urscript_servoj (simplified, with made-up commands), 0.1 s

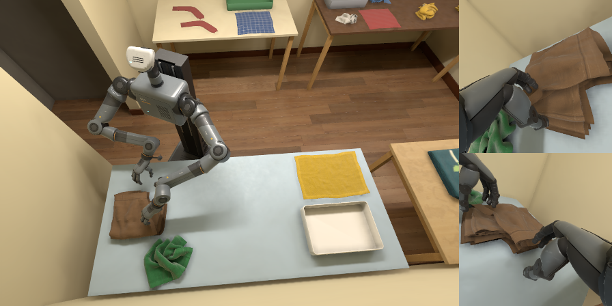R joints 54 33 -90 121 3 -103 129, 464 32 82, 31 15 -94, 88 -42 22, 57, tips 17 10 124, 27 83 125, 6 84 124, -16 84 121. L joints 55 69 -71 105 61 -38 27, 627 187 85, 3 -1 -100, -84 54 -2, 69, tips 17 -4 124, 27 -90 125, 6 -90 124, -16 -90 121. Torso joints 648. Base. Camera 720 690 1329, -43 -18 -88, -37 93 0
right: servoj([0.9445, 0.5707, -1.5652, 2.1193, 0.0580, -1.7897, 2.2573])
right: rq_move(103)
right: set_thumb([0.017, 0.010, 0.124])
right: set_index([0.027, 0.083, 0.125])
right: set_middle([0.006, 0.084, 0.124])
right: set_ring([-0.016, 0.084, 0.121])
left: servoj([0.9660, 1.1963, -1.2346, 1.8385, 1.0720, -0.6655, 0.4645])
left: rq_move(72)
left: set_thumb([0.017, -0.004, 0.124])
left: set_index([0.027, -0.090, 0.125])
left: set_middle([0.006, -0.090, 0.124])
left: set_ring([-0.016, -0.090, 0.121])
set_torso([0.648])
set_base([0.000, 0.000, 0.0000])

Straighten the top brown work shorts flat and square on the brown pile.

right: rq_move(102)
right: set_index([0.027, 0.084, 0.125])
left: servoj([0.9962, 1.1664, -1.2393, 1.7944, 1.1483, -0.6668, 0.3826])
left: rq_move(103)
left: set_thumb([0.017, -0.011, 0.124])
left: set_index([0.026, -0.083, 0.125])
left: set_middle([0.006, -0.081, 0.124])
left: set_ring([-0.015, -0.081, 0.121])
set_base([0.000, 0.000, 0.0001])
